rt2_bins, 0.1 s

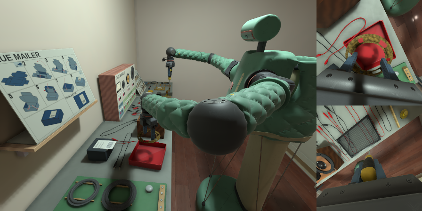R 589 -531 1139, 0 1 -100, -33 -94 -1, 29. L 647 241 946, 0 -1 -100, -71 71 0, 68. Base. Camera 495 952 1443, 13 -91 -40, -99 -14 1

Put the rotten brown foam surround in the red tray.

0 128 128 128 128 128 128 211 128 131 114 128 128 128 94 128 128 128
